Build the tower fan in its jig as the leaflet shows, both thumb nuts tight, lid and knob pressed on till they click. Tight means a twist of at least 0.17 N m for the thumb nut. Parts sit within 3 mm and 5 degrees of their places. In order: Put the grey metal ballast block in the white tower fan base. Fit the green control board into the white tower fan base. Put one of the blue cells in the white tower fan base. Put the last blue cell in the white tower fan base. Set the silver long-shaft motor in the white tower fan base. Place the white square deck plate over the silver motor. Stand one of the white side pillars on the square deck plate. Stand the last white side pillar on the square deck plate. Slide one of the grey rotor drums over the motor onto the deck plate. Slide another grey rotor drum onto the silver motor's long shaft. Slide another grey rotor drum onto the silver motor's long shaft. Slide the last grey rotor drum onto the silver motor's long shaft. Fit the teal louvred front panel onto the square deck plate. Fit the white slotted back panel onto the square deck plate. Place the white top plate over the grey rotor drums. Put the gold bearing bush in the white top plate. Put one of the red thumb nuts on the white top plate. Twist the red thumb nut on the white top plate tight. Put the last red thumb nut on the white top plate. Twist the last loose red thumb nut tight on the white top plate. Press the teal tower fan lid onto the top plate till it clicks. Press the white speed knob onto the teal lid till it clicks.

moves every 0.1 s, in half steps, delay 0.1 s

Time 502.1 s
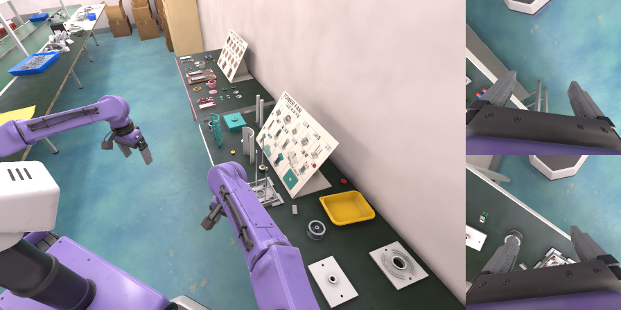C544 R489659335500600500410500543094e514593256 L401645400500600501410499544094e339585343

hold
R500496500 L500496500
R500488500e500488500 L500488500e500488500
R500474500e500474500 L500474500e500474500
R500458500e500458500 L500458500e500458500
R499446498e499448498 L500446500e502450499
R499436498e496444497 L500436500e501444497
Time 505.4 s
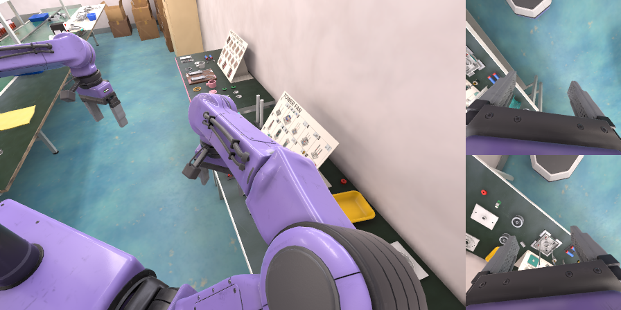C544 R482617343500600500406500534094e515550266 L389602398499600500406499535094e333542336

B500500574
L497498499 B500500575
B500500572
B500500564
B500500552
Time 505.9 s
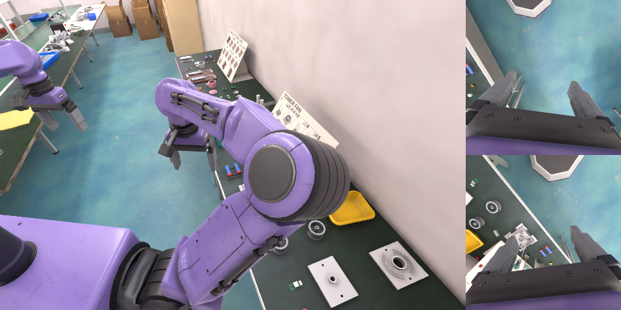C544 R461616360500600500401500510094e512550294 L357602390500600500401499510094e318542316

R502500499 B500500536
L503500501 B500500519
L505500502 B504500506
R505500497 B512500500
B523500499
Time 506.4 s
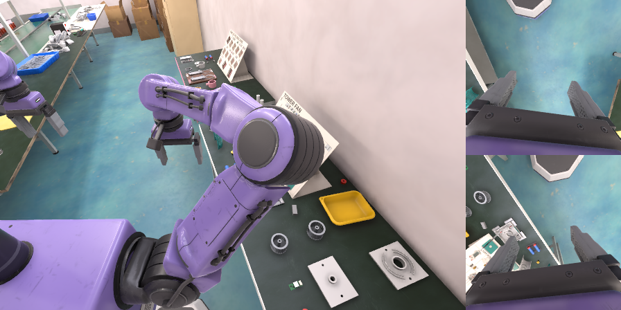C544 R455616365500600500400500503094e510550303 L349602388499600501400499504094e316542312

B535500499
B546500499
B555500499
B562500499
B568500499
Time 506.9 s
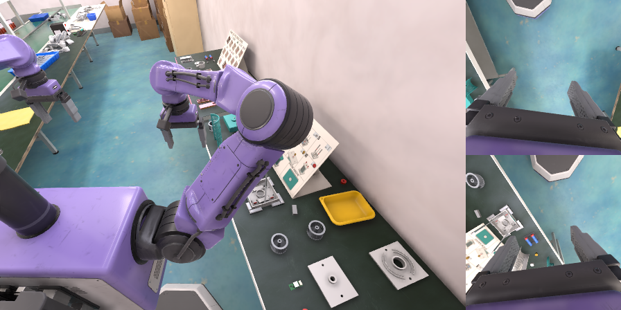C544 R457616388500600500400500503094e512550326 L350602412499600500400499504094e317542335

B571500499
B573500499
B572500499
B570500500
R500500500 B565500500
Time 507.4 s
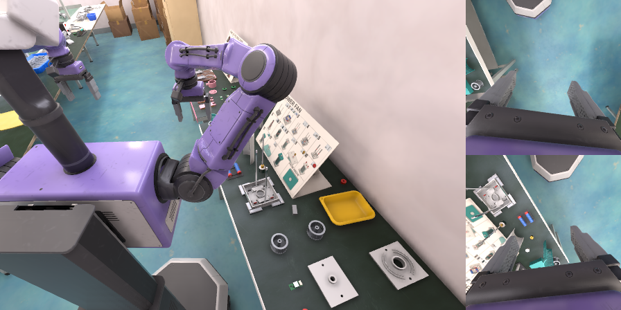C544 R458617425500600500400500504094e513550361 L352602448499600500400499504094e318542371

B559500500
B550500499
B541500499
B530500500
B519500500
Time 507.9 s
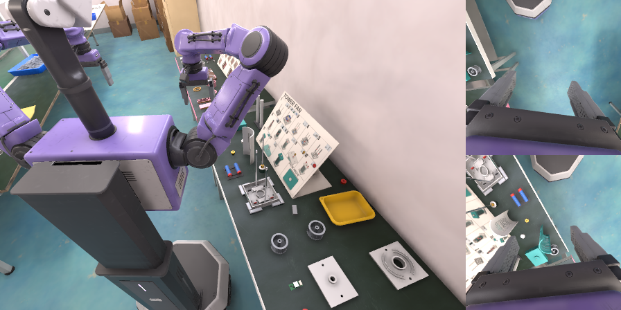C544 R459617448500600500400500504094e514550382 L353602472499600500400499504094e319542392

B507500499
B501500494
B499500487
B500500477
L504500503 B500500467
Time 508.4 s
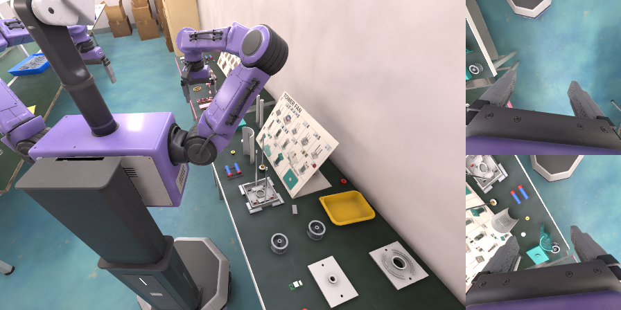C544 R462616448500600500400500507094e515550384 L357602475500600501400499507094e321542400

R504502503 B500500458
B500500451
L504498498 B500500444
B500500437
B500500430
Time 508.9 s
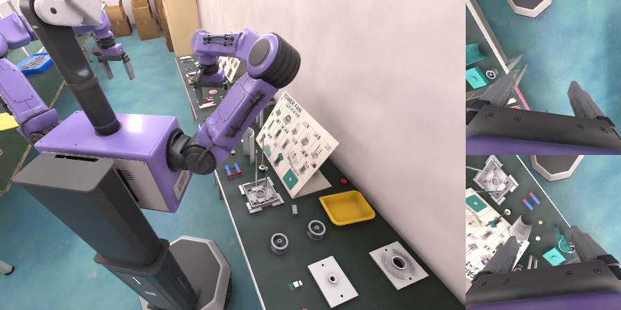C544 R477617437500600500403500524094e518551364 L379602483500600500403499525094e330542415

B500500424
R502500499 B500500420
L502500499 B500500416
B500500413
B500500411
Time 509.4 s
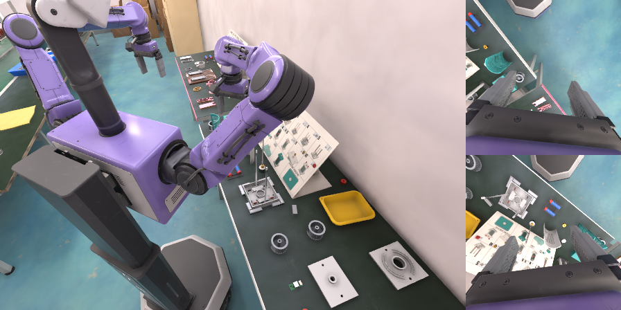C544 R497617415500600500414500550094e516551333 L415602486500600500414499551094e349542434

B500500411
B500500411
B500500411
B500500413
B500500416
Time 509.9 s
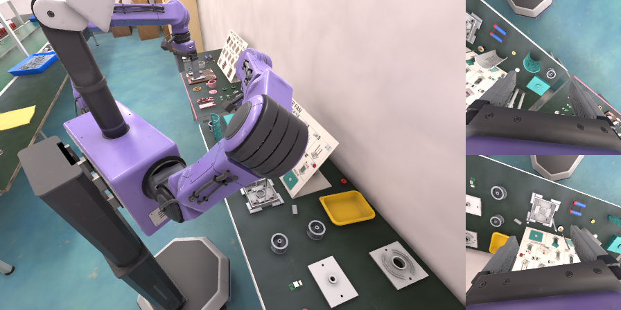C544 R510617385500600500433500574094e503551302 L454602478500600501433499575094e375542449

B500500420
B500500425
B500500431
B500500437
L498500501 B500500444
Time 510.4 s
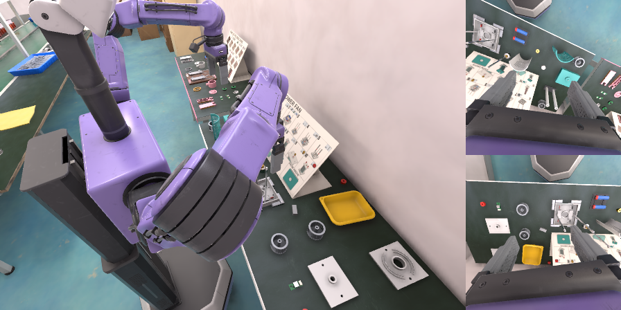C544 R514617358500600500454500589094e486551279 L483602462500600501454499589094e399542454

B500500452
R499500503 B500500460
B500500469
L497500504 B500500478
B500500487
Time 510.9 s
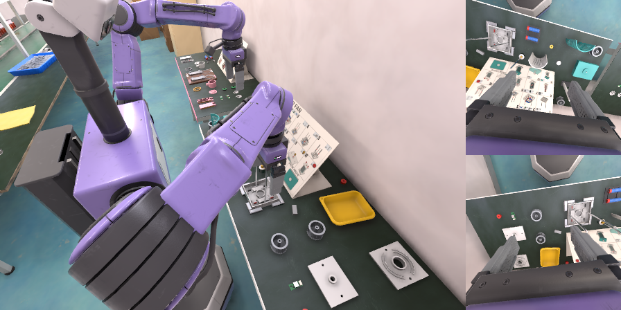C544 R513617344500600500466500594094e475551270 L496602451500600501467499594094e412542454

R499498503
hold
L498500501
R500500500
hold
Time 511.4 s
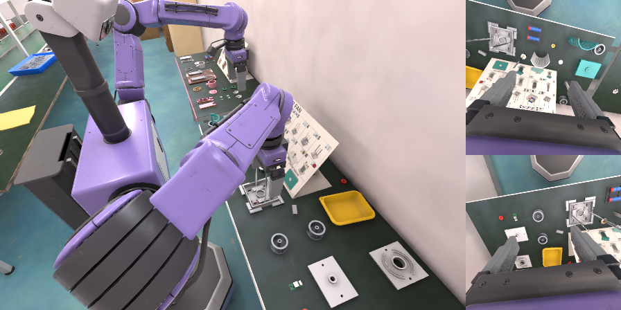C544 R513616343500600500467500594094e474550269 L496602451500600501468499595094e413542454

hold
R498500501
R495502507503502505500
R486508521508508511500
R476514540517516523500
R465520562523524535500
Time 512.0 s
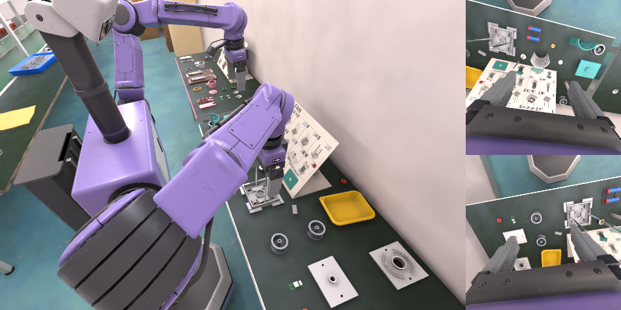C544 R511618346495600504471495595094e475551270 L496602451500600501467499595094e413542454

R455520582531534549500
R451516605537546562500
R454508624541560573500e556522529
R466496640542572584500e562528533
R485486652539584595500e568536539
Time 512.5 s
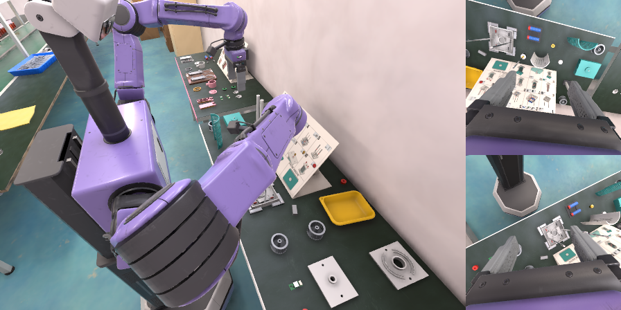C544 R502620367460585535513467594094e485554276 L496602451500600501467499595094e413542454

R516480659535596606500e575548539
R556484658529608616500e578558540
R599500649520618623500e580570539
R642526631508630631500e574576538
R679548603496640638500e562572531
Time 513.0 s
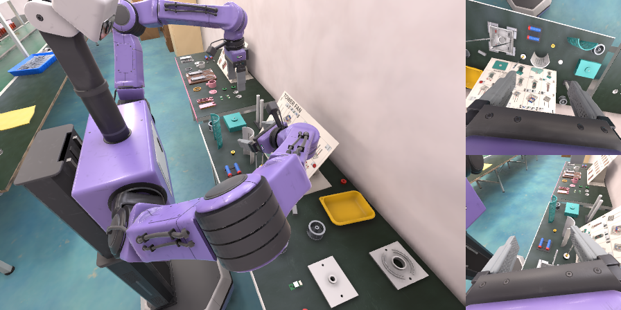C544 R513619399458536583589499546094e501565286 L496602451500600501467499595094e413542454

R698566563485644643500e544558520
R697584518479644645500e530546509
R677606479475640645500
R644630447473634646500
R604648423473628646500
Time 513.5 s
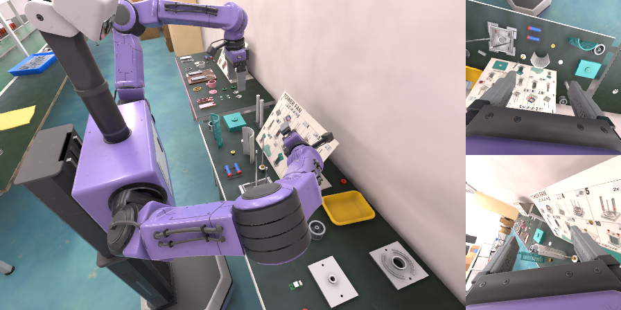C544 R551637405518537591542581458094e508574290 L496602451500600501468499595094e413542454

R567652404473622641500
R533644392474616631500
R508624387475610620500
R484604393475600606500
R467584404475590594500
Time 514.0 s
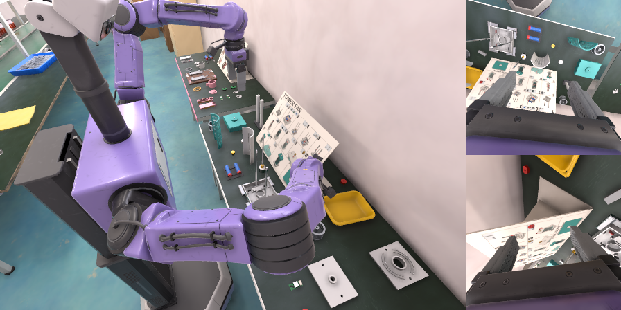C544 R558665384527577558428556459094e510579289 L496602451500600501468499595094e413542454

R454568418477580585500
R451552433479568572500
R454536447482556559500
R462524461485542544500
R473514474489528531500
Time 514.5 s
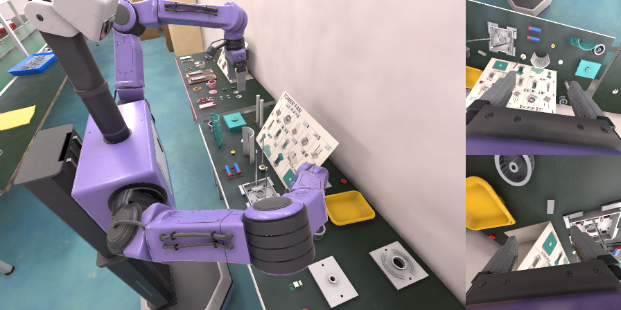C544 R549676370506593537400508498094e510580288 L496602451500600501467499595094e413542454

R484508486493516517500
hold
hold
hold
R499518498
R499536498
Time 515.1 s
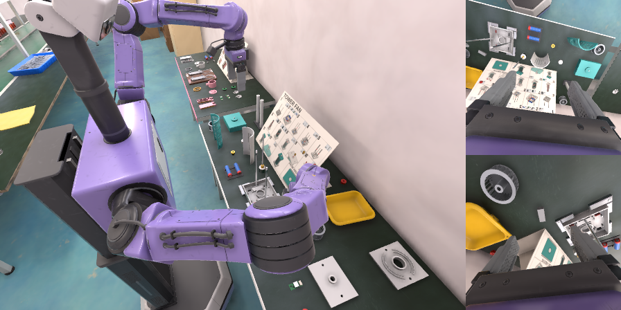C544 R547677368502594534400500505094e510580289 L496602451500600501467499595094e413542454

R499560498
R500570500
R500566500
R499554498
R499532498
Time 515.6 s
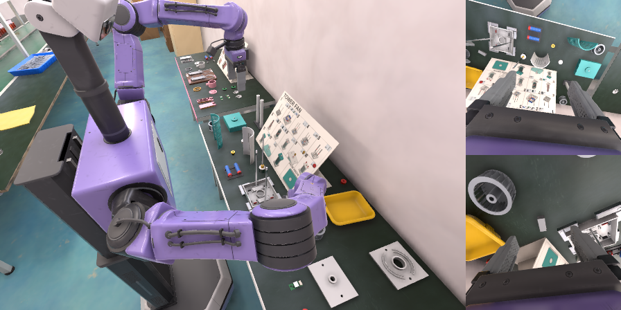C544 R547689368501594534400500504094e513587292 L496602451500600501467499595094e413542454

hold
hold
hold
R502514504500504500460
R504530507500508500460
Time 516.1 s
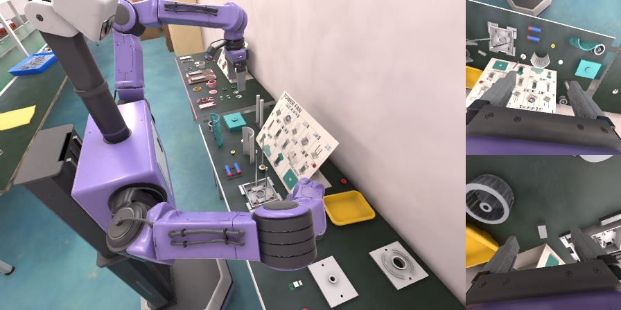C544 R547692368502594534400500505094e514588292 L496602451500600501467499595094e413542454

R504546507500508500460
R502548504500506500473
R503542501
R500532500
R500520500
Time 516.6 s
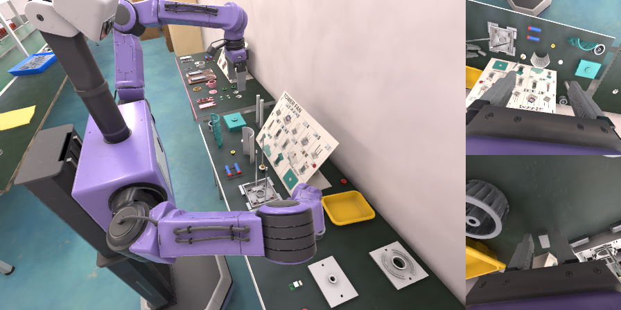C544 R547701369503594534400500509038e515592296 L496602451500600501467499595094e413542454

hold
hold
hold
R500500500500500500462
hold
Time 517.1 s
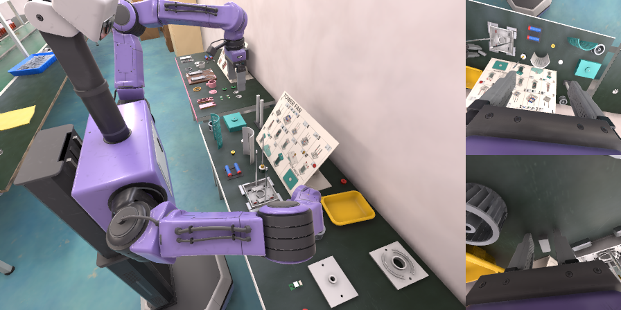C544 R547703369503594534400500509023e516594296 L496602451500600501467499595094e413542454

hold
hold
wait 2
R491472496500488500500
R480446492500474500500
R465424485500452500500
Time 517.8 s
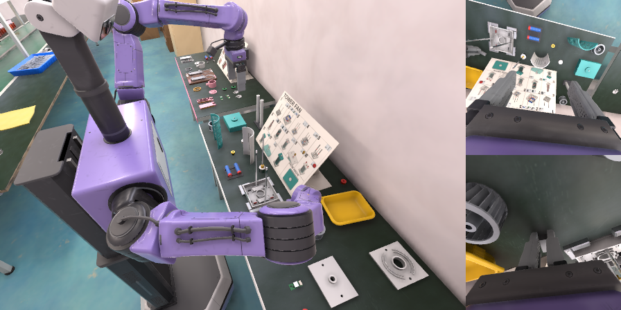C544 R546699368501594534400500504016e515592294 L497602451500600501467499595094e413542454

R453420480500438500500
R446420474500428500500
R443420474500424500500
R442420472500422500500
R442420472500422500500
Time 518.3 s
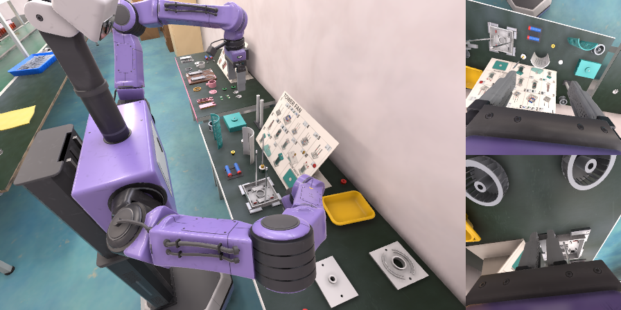C544 R536683363486594531410501456016e511586283 L496602451500600501467499595094e413542454

R444420471499422503500
R444422471499422503500
R447426472498422501500
R448434475500422500500
R452446482500422500500
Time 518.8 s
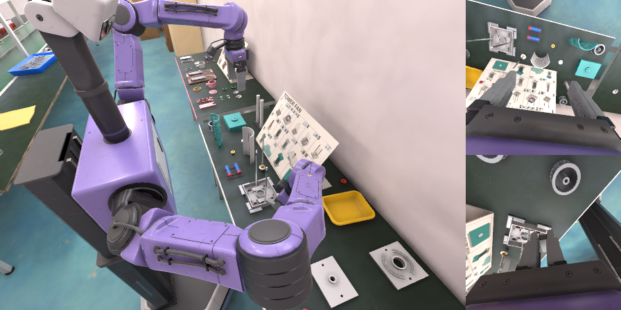C544 R525667358472594519446501416016e507580279 L496602451500600501467499595094e413542454

R458458488498422501500
R461472495498422501500
R467484502498424501500
R470492507498424501500
R472496508500424500500
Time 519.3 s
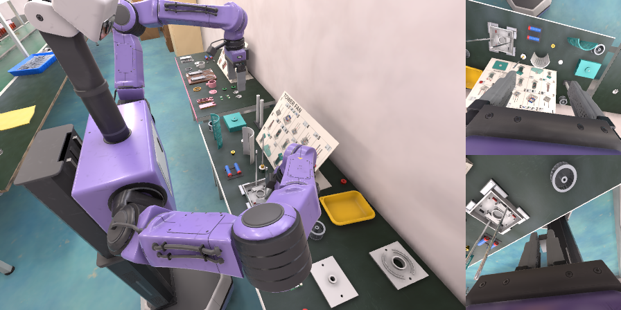C544 R517661357466594500499500400016e507576285 L496602451500600501467499595094e413542454

R472498508500424500500
R475500509500424500500e503482553
R475500509500424500500e501482554
R476500510500424500500e498480553
R476498510500424500500
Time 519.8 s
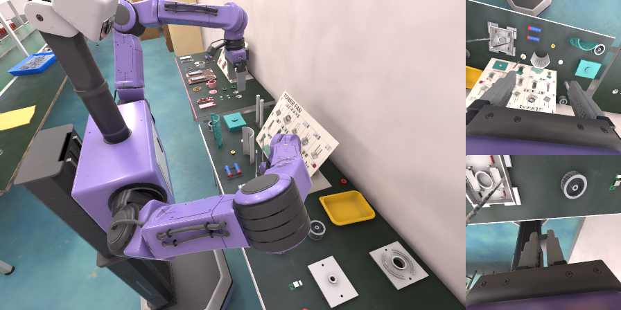C544 R511661358471594482552500415016e508572295 L496602451500600501467499595094e413542454

R476498510500424500500
R479500511500424500500
R479500511500426500500
R480500513500426500500
R478500514498426501500
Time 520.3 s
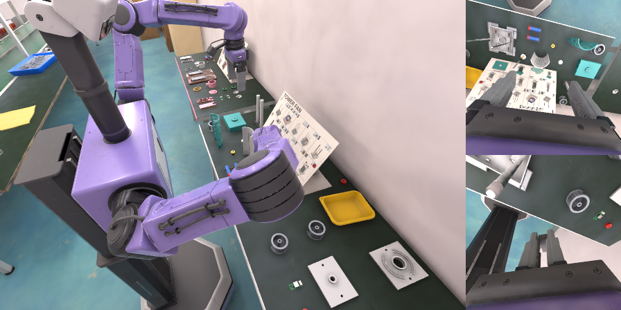C544 R507661361485594470589500455016e507569304 L496602451500600501467499595094e413542454

R478500514498424501500
R478498514500424500500
R480498513500424500500
R481498515500424500500
R480500517500424500500
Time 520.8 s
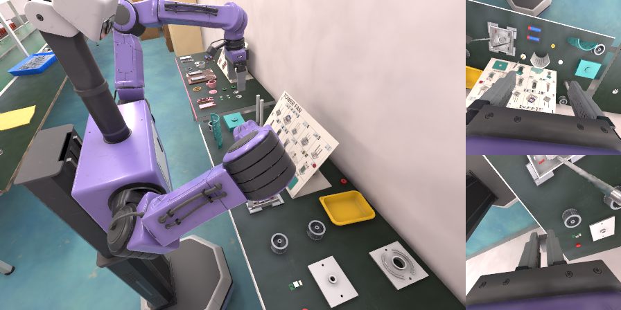C544 R503661364503594466600500508016e504566311 L496602451500600501467499595094e413542454

R481504519500424500500
R484510525500426500500
R486516530500424500500
R488528538500424500500e489498540
R492538545500424500500
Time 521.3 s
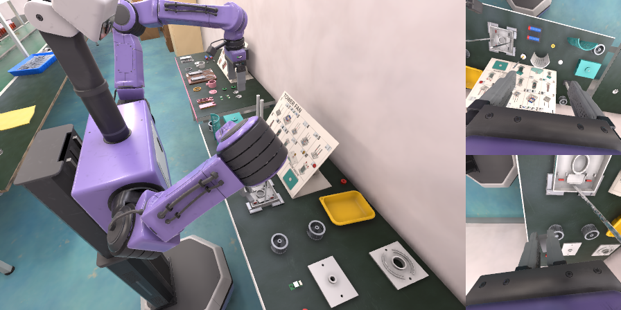C544 R499664369520594473580500560016e502564317 L496602451500600501467499595094e413542454

R496548552500424500500
R499554557500424500500
R499556562502424499500
R499558562502424499500
R500558564503424501500
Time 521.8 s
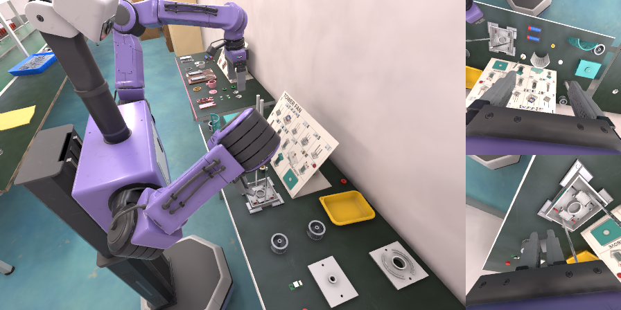C544 R499675381532594487537500593016e502568328 L496602451500600501467499595094e413542454

R497560563501424502500
R497560563500424500500
R500560564502426499500
R514558561502436499500
R531554554502448499500
